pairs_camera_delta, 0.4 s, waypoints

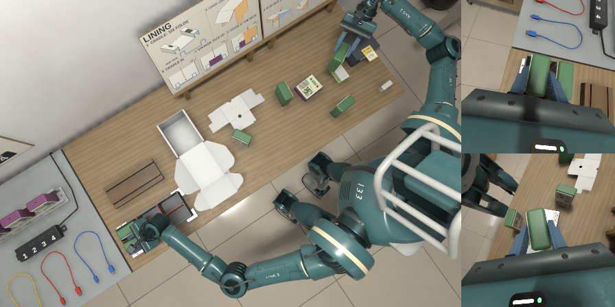R 401 -369 1091, -31 71 63, -89 -45 6, 37. L -355 331 1127, -57 47 67, -54 -83 12, 37. Base. Camera 1267, 0 -14 -99

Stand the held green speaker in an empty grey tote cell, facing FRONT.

R: position x=+0 y=+0 z=-1 rotation rx=+0.0 ry=-0.1 rz=+0.0 grip=-37 | L: position x=+1 y=+0 z=+3 rotation rx=+0.0 ry=-0.1 rz=+0.0 grip=-37 | base forward=+0 left=+0 turn_left=+0.0
